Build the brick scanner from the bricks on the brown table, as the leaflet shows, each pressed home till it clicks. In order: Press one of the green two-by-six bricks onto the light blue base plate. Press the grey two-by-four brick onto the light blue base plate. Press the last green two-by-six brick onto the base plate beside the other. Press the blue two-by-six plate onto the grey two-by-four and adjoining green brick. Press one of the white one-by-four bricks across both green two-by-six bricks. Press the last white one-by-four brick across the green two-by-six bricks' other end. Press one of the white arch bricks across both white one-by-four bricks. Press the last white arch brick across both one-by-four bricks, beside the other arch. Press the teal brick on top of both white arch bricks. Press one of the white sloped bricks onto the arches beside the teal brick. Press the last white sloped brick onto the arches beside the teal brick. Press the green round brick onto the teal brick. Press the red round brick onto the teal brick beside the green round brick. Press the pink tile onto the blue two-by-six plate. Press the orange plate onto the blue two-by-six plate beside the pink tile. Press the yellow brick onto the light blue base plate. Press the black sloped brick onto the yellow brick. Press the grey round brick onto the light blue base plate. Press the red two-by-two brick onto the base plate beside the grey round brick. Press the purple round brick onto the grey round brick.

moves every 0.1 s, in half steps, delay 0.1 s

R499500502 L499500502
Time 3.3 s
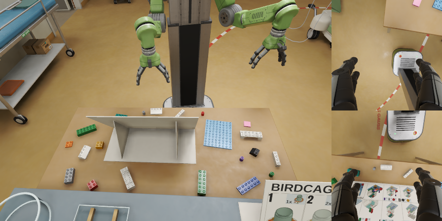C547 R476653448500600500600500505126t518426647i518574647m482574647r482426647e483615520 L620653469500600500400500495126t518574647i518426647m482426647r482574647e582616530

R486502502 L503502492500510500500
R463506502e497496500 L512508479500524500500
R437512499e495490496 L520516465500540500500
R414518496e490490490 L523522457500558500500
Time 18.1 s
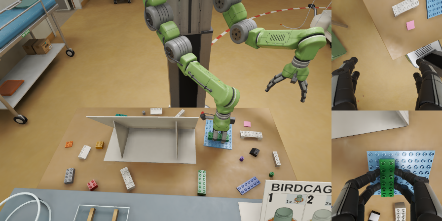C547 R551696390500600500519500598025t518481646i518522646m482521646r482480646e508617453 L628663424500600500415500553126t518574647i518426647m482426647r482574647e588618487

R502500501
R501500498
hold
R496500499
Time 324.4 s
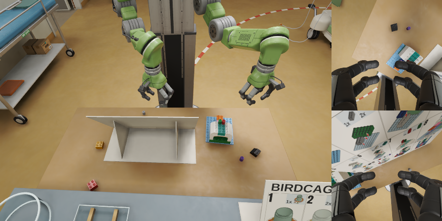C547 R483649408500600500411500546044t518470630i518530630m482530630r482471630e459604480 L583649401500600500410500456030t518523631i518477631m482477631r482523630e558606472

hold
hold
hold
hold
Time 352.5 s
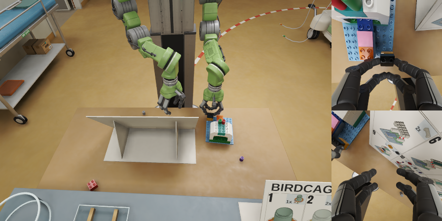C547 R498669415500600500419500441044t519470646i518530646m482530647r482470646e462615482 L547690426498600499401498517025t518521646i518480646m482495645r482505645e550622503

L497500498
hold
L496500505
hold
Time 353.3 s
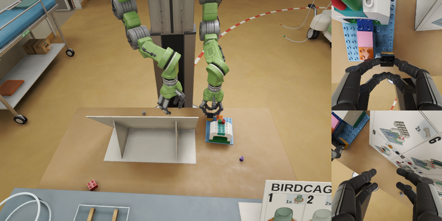C547 R498669415500600500419500441044t519470646i518530646m482530647r482470646e462615482 L547691426498600499401498517025t518521646i518480646m482495645r482505645e550622503

L500522503
L500518503
hold
L502506501
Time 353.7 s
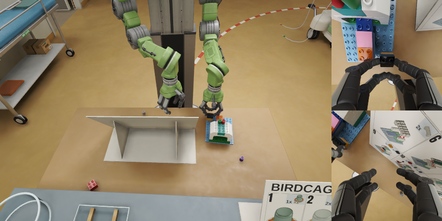C547 R498669415500600500419500441044t519470646i518530646m482530647r482470646e462615482 L547692426498600498401498517025t518521646i518480645m482495645r482505645e550623503

L502498501
L500498500
hold
L500498503
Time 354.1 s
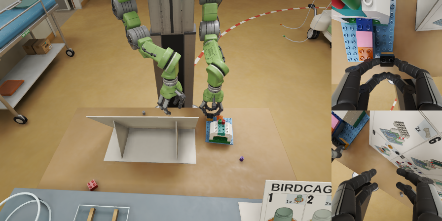C547 R498669414500600500419500441044t519470646i518530646m482530647r482470646e462615482 L547692426498600499401498517025t518521646i518480645m482495645r482505645e550623503

hold
Lt500483494i500525490m500523487r500477487
Lt500494498i500509497m500508496r500492496
L499498502t500501500i500499500m500499500r500501500
Lt500501500m500499500r500501500
L499498502t500501500i500499500m500499500r500501500
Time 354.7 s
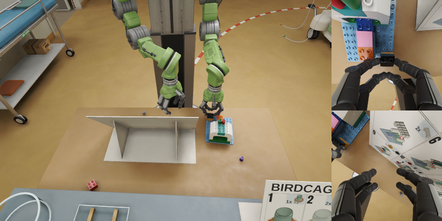C547 R498669415500600500419500441044t519470646i518530646m482530647r482470646e462615482 L547691426498600500401498517028t518522646i518479646m482494646r482506646e550622503

Lt500502500i500499500m500498500r500502500
Lt500506500i500495500m500493500r500507500
Lt500507500i500492500m500486500r500514500
L499498502t500504500i500494500m500484500r500516500
Lt500500501m500488501r500513501
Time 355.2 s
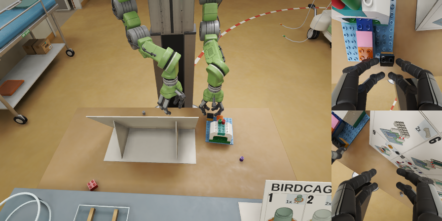C547 R498669415500600500419500441044t519470646i518530646m482530647r482470646e462615482 L547691426498600500401498517039t518529646i518474646m482486646r482513646e550622503

Lt500497501i500498501m500493501
L502496501t500497500i500498501
L502492501
L499486502
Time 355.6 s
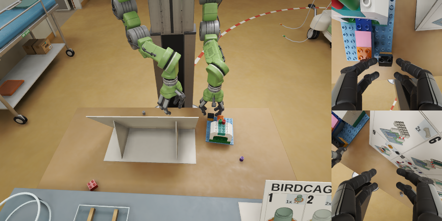C547 R498669415500600500419500441044t519470646i518530646m482530647r482470646e462615482 L547691426498600499401498517041t518528647i518471647m482474647r482526647e550622503

L499484502i500500499
Li500502500
Li500504500
hold
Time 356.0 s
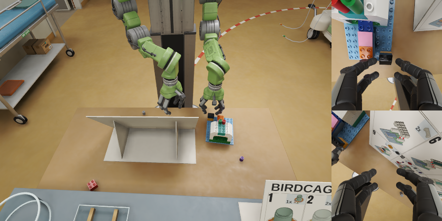C547 R498669415500600500419500441044t519470646i518530646m482530647r482470646e462615482 L547688426498600499401498517040t518527647i518470646m482474647r482526647e550622503

Li500502500
L499498502
hold
R489500501500502500500 L493490502t500504500i500496500m500495500r500505500
R466498501 L485474503
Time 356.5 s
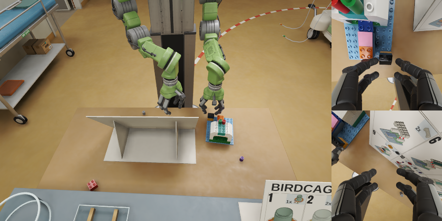C547 R498669415500600500419500441044t519470646i518530646m482530647r482470646e462615482 L547688426498600500401498517037t518527647i518473647m482474647r482526647e550622503

R439498503500508500500 L462468506500492500500
R415498505500514500500 L434474510500478500500
R396496503500524500500 L409488513500458500500
R381496503500536500500 L393496513502434501500
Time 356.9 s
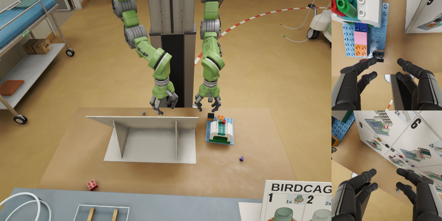C547 R487669415500600500416500445044t519470646i518530646m482530647r482470646e458615486 L539683427498600499400498510045t518531647i518470647m482469647r482531647e551621504

R375496504500544500500 L388502514502420501500
R372498504500546503500 L386504515500414500500
R371496503500546503500 L386504515500414500500
R369496505500546503500 L386504513500414503500
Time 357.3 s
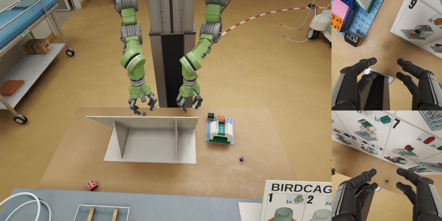C547 R462668415501600500404501471044t519470646i518530646m482530647r482470646e453616491 L517684429500600499409499459045t518531647i518470647m482469647r482531647e551623499

R370496507499546502500 L386504513500414503500
R371496513500546503500 L386504515502414501500
R372496521500546503500 L386502515502414501500
R374494528500544503500 L388504514500414503500
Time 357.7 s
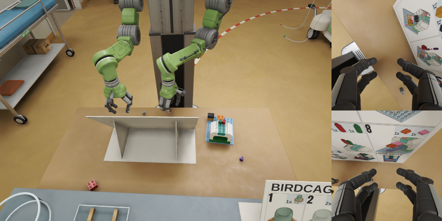C547 R435667416501600500400501504044t519470646i518530646m482530647r482470646e449616491 L493685432501600499450500414045t518531647i518470647m482469647r482531647e544625490

R376496535500544503500 L389504512500414503500
R377496541502546501500 L391504513500418503500
R380496543502544501500 L399504512500432503500
R384494541500542503500 L413506511500454503500
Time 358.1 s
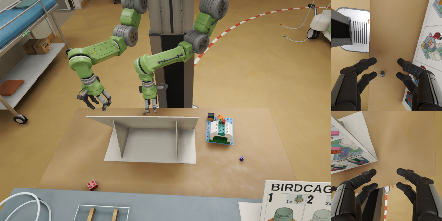C547 R409667423501600500406501535044t519470646i518530646m482530647r482470646e444615490 L470686434501600500508499400045t518531647i518470647m482469647r482531647e530625481

R394496539500532503500 L435510508500474503500
R410500534500520503500 L459516506
R435506525500512503500 L482514504
R459512516 L494506501
